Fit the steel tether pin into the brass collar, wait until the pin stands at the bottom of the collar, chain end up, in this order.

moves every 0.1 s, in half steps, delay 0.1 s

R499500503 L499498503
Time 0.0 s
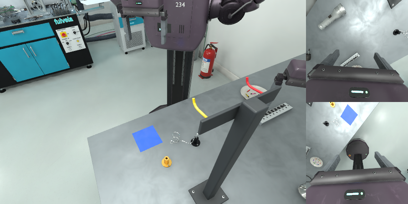C544 R490559383500600500406500534110e438492438 L591588330500600500406500534110e620503399

R501502502
R504504498497496499489
R510514485496490500500e508502489
R521528471495482498487e522498486
R535544454492476498500e528502476
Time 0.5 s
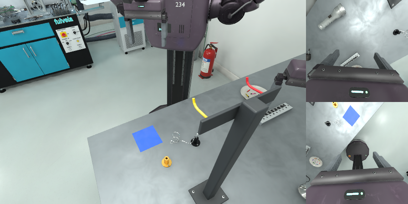C544 R492562380500600498404501529092e439492437 L591588330500600500406500534110e620503399

R544552443487470498486
R550558437487464498500
R549560435487464498486
R549560435485464497500
R550560437485464497486e536530453
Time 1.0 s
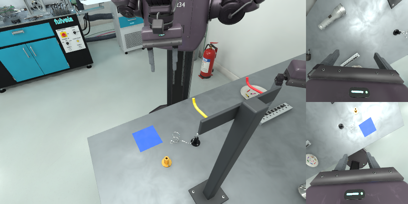C544 R505577363504599489400504498058e447496426 L591588330500600500406500534110e620503399

R551560439486464496500e540530456
R553562438486464496486e542536455
R551564439485464497500e540542456
R550566440485464497500e541546458
R545566444486464496500e540548461
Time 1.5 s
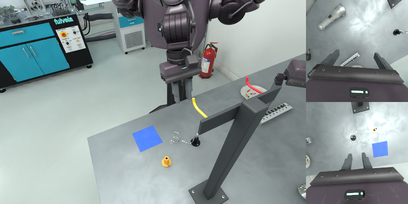C544 R520595345512597480407504464030e458505414 L591588330500600500406500534110e620503399

R542564451486466496500
R533558460487472498500
R525552471490476498500e518552470
R517542482492480498500e507546476
R509532491495488498500
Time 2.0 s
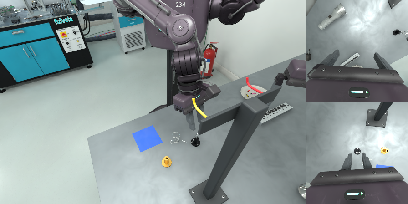C544 R530612333520595475421501439030e466517405 L591588330500600500406500534110e620503399

R503518496496494500500
R500508500497496499500
hold
hold
hold
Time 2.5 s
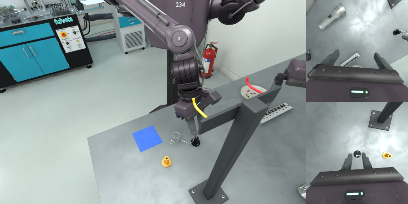C544 R531616332522594474424500435030e467521403 L591588330500600500406500534110e620503399

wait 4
R498498505
R497496506
hold
hold
R499500503
R501504502
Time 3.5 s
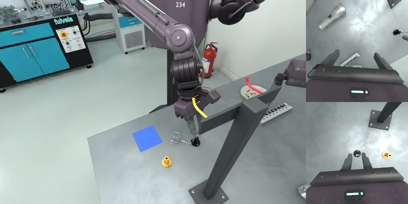C544 R530615333522594474424500435030e466521403 L591588330500600500406500534110e620503399

R501510502
R501518502e502524490
R500524500e498532488
R498528501e501532488
R498526501
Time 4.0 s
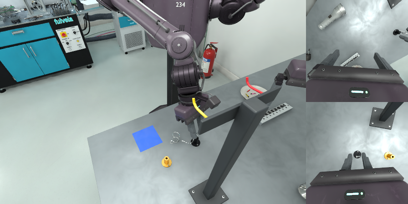C544 R531620332522594474424500435030e466525402 L591588330500600500406500534110e620503399

R499518503
R499510503
R497504504
hold
hold
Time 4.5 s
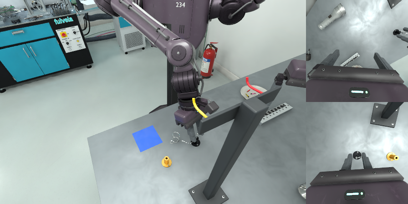C544 R531624332522594474424500435030e466528400 L591588330500600500406500534110e620503399

R499498503500500500470
hold
hold
hold
hold
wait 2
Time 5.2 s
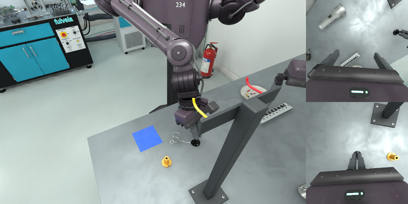C544 R531624332522594474424500435004e466528400 L591588330500600500406500534110e620503399

hold
hold
hold
R496494502
R496490502
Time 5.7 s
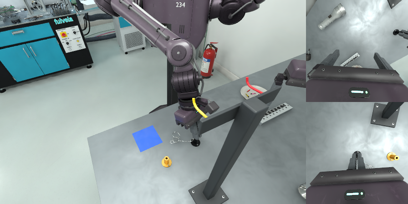C544 R531624332522594475424500435004e466528400 L591588330500600500406500534110e620503399

R496480502
R496470502
R496462502
R496460502
R493464499498500501500
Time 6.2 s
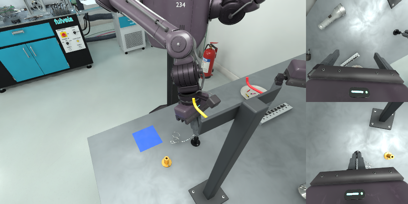C544 R530616332522594474424500435004e465524402 L591588330500600500406500534110e620503399

R488474495
R470486482
R450494470
R434496460
R424498454
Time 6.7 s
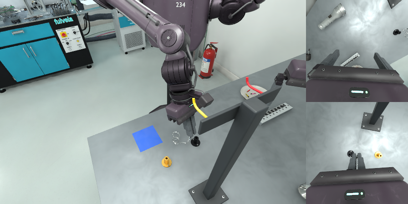C544 R522613326522594474424500435004e462524402 L591588330500600500406500534110e620503399

R424500454
R431504460
R447504469
R466504482
R483502493
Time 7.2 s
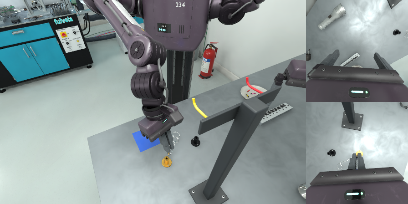C544 R505614315523594474424500435004e457527401 L591588330500600500406500534110e620503399

R493500499
hold
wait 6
R499500503
R499504503
R499506503
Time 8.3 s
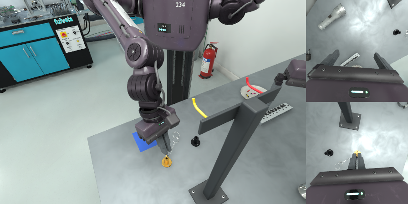C544 R503614314522594474424500435004e457528401 L591588330500600500406500534110e620503399

R499508503
R500510504
R500510504
R499506503
R499506503
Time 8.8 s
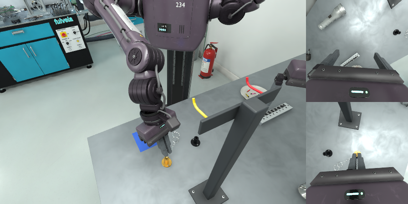C544 R504617314522594474424500435004e457530401 L591588330500600500406500534110e620503399

R499506503
R497504504
R497504504
R499506503
hold
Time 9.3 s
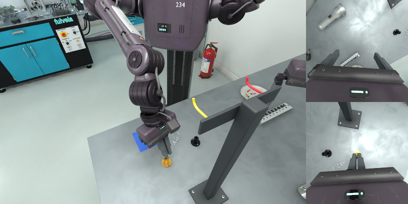C544 R504619314522594474424500435004e458531400 L591588330500600500406500534110e620503399

hold
hold
R497500504
R497506504
R499512503
R499514503
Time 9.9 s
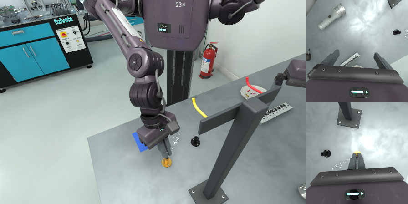C544 R504621314522594474424500435004e457532400 L591588330500600500406500534110e620503399

R499512503
R499512503
R497508504
R497504504
hold
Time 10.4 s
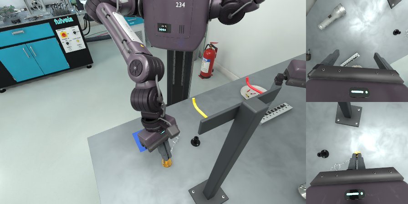C544 R504624314522594474424500435004e458534399 L591588330500600500406500534110e620503399

hold
R499498503500500500526
hold
hold
hold
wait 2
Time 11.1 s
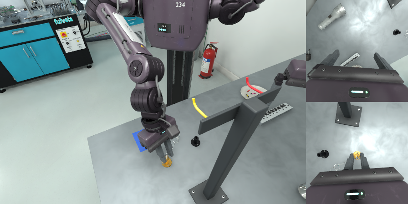C544 R504624314522594474424500435027e458534399 L591588330500600500406500534110e620503399

R497496504
R497492504
R497482504
R498460505
R497438506
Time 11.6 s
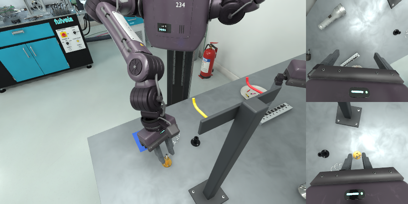C544 R504621314522594474424500435030e457532400 L591588330500600500406500534110e620503399

R490420512
R486416521e488450520
R479432529e478454523
R474456532e473468521
R479478525
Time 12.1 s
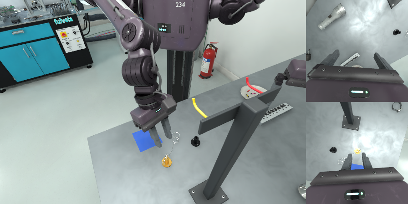C544 R500602318522594474424500435030e451519406 L591588330500600500406500534110e620503399

R489490513
hold
R500498504
hold
hold
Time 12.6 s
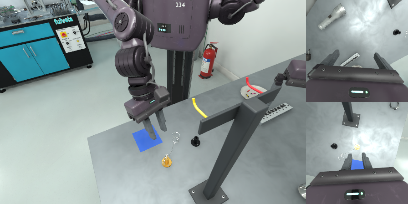C544 R498601320522594474424500435030e449518407 L591588330500600500406500534110e620504399

hold
hold
hold
hold
hold
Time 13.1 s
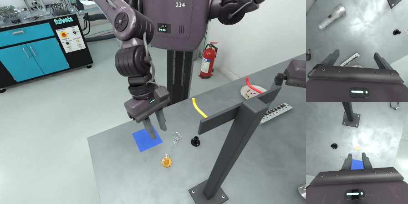C544 R498600320522594474424500435030e449518407 L591588330500600500406500534110e620504399

hold
hold
hold
hold
hold
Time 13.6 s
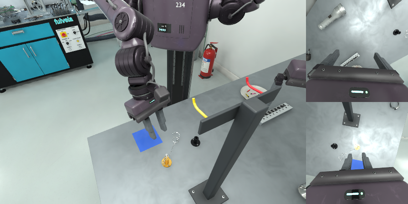C544 R498600321522594474424500435030e449518407 L591588330500600500406500534110e620504399

done
